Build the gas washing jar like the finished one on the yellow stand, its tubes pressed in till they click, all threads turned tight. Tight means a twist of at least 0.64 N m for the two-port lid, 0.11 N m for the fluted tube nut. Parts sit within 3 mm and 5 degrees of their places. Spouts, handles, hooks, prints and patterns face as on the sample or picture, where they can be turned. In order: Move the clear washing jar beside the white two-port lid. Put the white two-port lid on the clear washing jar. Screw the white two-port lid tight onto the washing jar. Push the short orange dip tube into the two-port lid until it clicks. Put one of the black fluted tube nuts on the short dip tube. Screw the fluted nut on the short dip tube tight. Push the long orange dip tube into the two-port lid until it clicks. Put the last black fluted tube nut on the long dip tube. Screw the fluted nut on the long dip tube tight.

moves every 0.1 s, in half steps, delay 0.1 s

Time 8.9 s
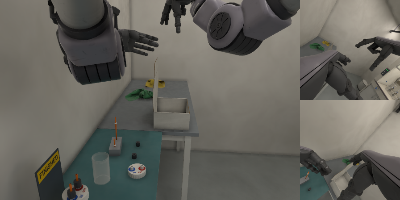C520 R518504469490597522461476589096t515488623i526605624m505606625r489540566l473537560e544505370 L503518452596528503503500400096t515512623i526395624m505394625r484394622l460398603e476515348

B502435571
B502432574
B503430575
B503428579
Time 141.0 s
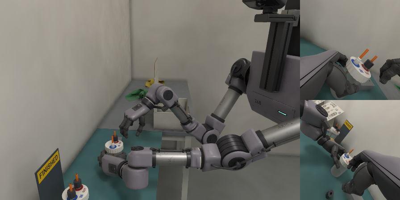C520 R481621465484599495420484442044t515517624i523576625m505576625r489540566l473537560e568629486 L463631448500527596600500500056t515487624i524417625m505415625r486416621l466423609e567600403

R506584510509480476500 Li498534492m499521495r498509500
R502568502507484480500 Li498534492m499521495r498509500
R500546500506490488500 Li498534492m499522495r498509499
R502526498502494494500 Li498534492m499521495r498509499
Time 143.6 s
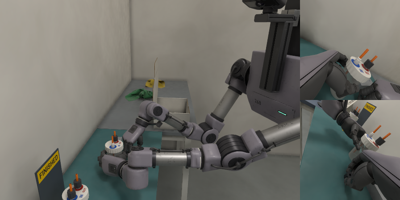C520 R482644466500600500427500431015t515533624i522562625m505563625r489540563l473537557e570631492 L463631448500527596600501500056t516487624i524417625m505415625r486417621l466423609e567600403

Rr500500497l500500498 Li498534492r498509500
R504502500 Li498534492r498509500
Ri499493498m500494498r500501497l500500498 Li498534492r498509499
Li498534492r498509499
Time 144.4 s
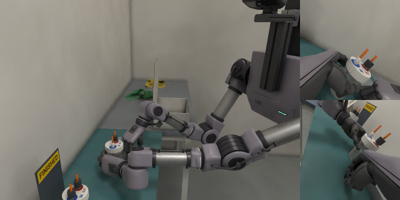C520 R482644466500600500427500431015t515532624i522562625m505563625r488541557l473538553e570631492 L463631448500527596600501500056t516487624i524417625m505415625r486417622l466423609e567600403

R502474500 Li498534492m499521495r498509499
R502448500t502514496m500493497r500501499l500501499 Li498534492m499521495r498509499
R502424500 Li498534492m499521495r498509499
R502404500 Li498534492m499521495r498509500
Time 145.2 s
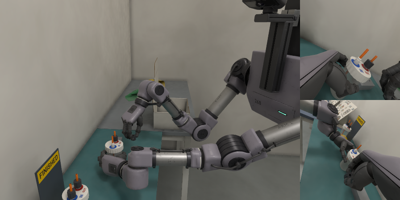C520 R481618466500600500428500430015t515532624i522562625m505563625r488543556l472540551e557622489 L463631448500527596600501500056t516487624i524417625m505415625r486416622l466423609e567600403

R442438488510470506500 Li498534492m499521495r498509499
R437446486510466506500 Li498534492m499521495r498509499
R443446486508464506500 Li498534492m499521496r498509499
R449448486508464504500 Li499534492m499521496r498509499
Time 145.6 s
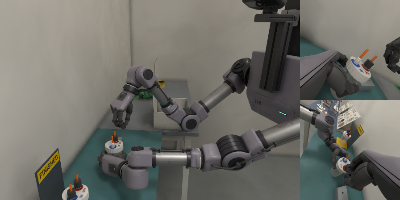C520 R470603464496600507444503418015t515532624i522562625m505563625r488543556l472540551e543607486 L463631448500527596600501500056t516487624i524417625m505415625r486417621l466423609e567600403

R455454484506464504500 Lt506441473i499534492m499521495r498509499
R465464481504464502500 Li499534492m499521495r498509500
R473472479504464502500 Li499534492m499521495r498509500
R481480477502462500500 Li499534492m499521496r498509499
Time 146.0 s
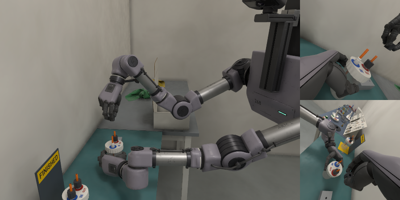C520 R460593461492599510467506406015t515532624i522562625m505563625r488543556l472540551e533591483 L463631448500527596600500500056t515487624i524417625m505415625r486417621l466423609e567600403

R489488474502462498500 Li499534492m499521496r498509499
R495498474500464496500 Li499534492m499521495r498509499
R501506472500464494500 Li499534492m499521495r498509499
R507514472498464492500 Li499534492m499521495r498509499
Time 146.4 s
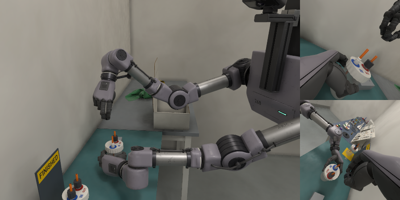C520 R457590455491599509495508400015t515532624i522562625m505563625r488543556l472540551e529578481 L463631448500527596600500500056t515487624i524417625m505415625r486417622l466423609e567600403

R513518467496464492500 Li499534492m499521495r498509499
R517522467496466492500 Li499534492m499521495r498509499
R521526467494466492500 Li499534492m499521496r498509499
R523530469494468490500 Li499534492m499521496r498509500
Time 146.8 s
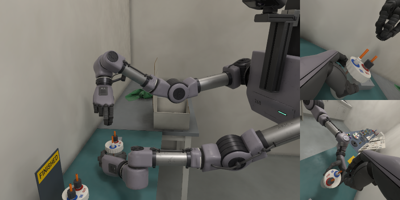C520 R459593449495600505521506402015t515532624i522562625m505563625r488543556l472540551e527570478 L463631448500527596600500500056t515487624i524417625m505415625r486416621l466423609e567600403

R521530475494474492500 Li499534492m499521496r498509500
R513530483496484496500 Li499534492m499521495r498509499
R506528494 Li499534492m499521495r498509499
R502518500 Li499534492m499521495r498509499
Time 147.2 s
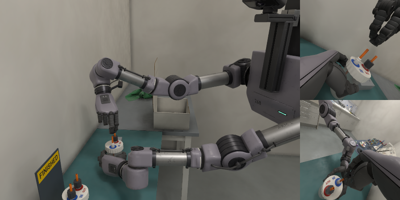C520 R463600443499600500540500408015t515532624i522562625m505563625r488543556l472540551e527567476 L463631448500527596600500500056t515487624i524417625m505415625r486416622l466423609e567600403

Li499534492m499521495r498509499
Li499534492m499521495r498509499
Li499534492m499521496r498509499
Li499534492m499521496r498509499
R500504504 Li499534492m499521495r498509499
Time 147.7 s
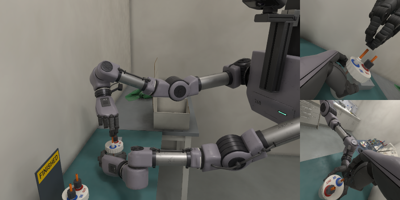C520 R463602443499600500540500408015t515532624i522562625m505563625r488543556l472540551e528568476 L463631448500527596600500500056t515487624i524417625m505415625r486416621l466423609e567600403

R500508506 Li499534492m499521495r498509500
R500510504 Li499534492m499521495r498509500
R502512502 Lt507441473i499534492m499521496r498509499
R502512500 Li499534492m499521496r498509499
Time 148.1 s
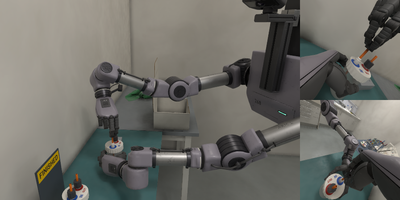C520 R463603444499600500540500408015t515532624i522562625m505563625r488543556l472540551e528568476 L463631448500527596600500500056t515487624i524417625m505415625r486416622l466423609e567600403

R502512500 Li499534492m499521495r498509499
R502512500 Li499534492m499521495r498509499
R502512500 Li499534492m499521495r498509499
R502512500 Li499534492m499521496r498509499
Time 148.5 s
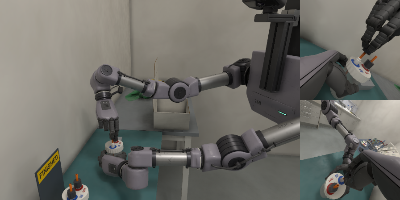C520 R463606444499600500540500408015t515532624i522562625m505563625r488543556l472540551e528570476 L463631448500527596600500500056t515487624i524417625m505415625r486416621l466423609e567600403

R502512500 Li499534492m499521496r498509499
R502514500 Li499534492m499521496r498509500
R502514500 Li499534492m499521495r498509500
R502514500 Li499534492m499521495r498509499
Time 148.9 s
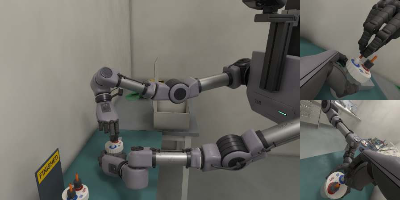C520 R463608444499600500540500408015t515532624i522562625m505563625r488543556l472540551e528571476 L463631448500527596600500500056t515487624i524417625m505415625r486416622l466423609e567600403

R502512500 Li499534492m499521495r498509499
R502512500 Li499534492m499521496r498509499
R502512500 Li499534492m499521496r498509499
R502514500 Li499534492m499521496r498509499
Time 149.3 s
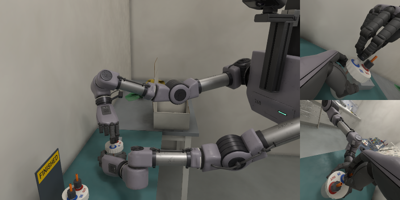C520 R463611444499600500540500408015t515532624i522562625m505563625r488543556l472540551e528572476 L463631448500527596600500500056t515487624i524417625m505415625r486416622l466423609e567600403

R500512500 Li499534492m499521495r498509499
R502512500 Li499534492m499521495r498509499
R502510500 Li499534492m499521495r498509499
R502510500 Li499534492m499521496r498509500
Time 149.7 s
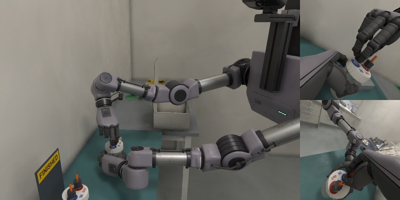C520 R463613444499600500540500408015t515532624i522562625m505563625r488543556l472540551e528573476 L463631448500527596600500500056t515487624i524417625m505415625r486417621l466423609e567600403

R502500500 L502502500500500500500i499534492m499521496r498509500
Li499534492m499521496r498509499
Li499534492m499521495r498509499
Li499534492m499521495r498509499
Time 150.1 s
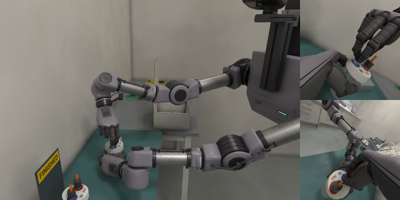C520 R463613444499600500540500408015t515532624i522562625m505562625r488543556l472540551e528572476 L463631448500528596600501500056t515487624i524417625m505415625r486417622l466423609e567600403

Li499534492m499521495r498509499
Li499534492m499521496r498509499
R500502502500506498500 Li499534492m499521496r498509499
R502502502502522498500 Li499534492m499521496r498509499
R502502500502542498500 L504504500i499534492m499521495r498509499
R502504500500568500500 L506506500500500498500i499534492m499521495r498509499
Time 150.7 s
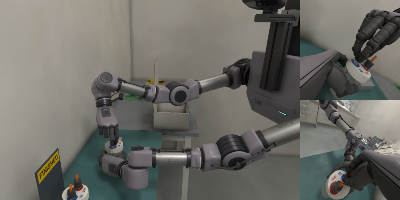C520 R463613444500600500534500406015t515532624i522562625m505563625r488543556l472540551e529576477 L463631448500528596600501500056t515487624i524417625m505415625r486417621l466423609e567600403

R502502500500588500500 L506508500i499534492m499522495r498509499
R504502500500598500500 Li499534491m499522495r498509499
R502504498500606500500 L506510500500502498500i499534492m499522495r498509499
R502504500500606500500 Li499534492m499522495r498509499
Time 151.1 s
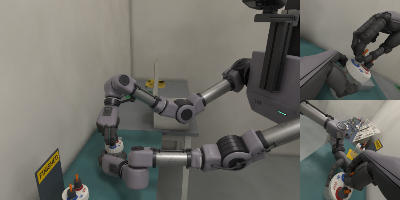C520 R463613444501600500467501406015t515532624i522562625m505563625r488543556l472540551e541601475 L463631448500527596600501499056t515487624i524416625m505415625r486416621l466423609e567600403

R500502500500608500500 Li499534492m499522495r498509500
R500504500500610500500 Li499534492m499522495r498509500
R500504498502608500500 Li499534491m499522495r498509499
R502502500502606500500 Li499534491m499522495r497509499
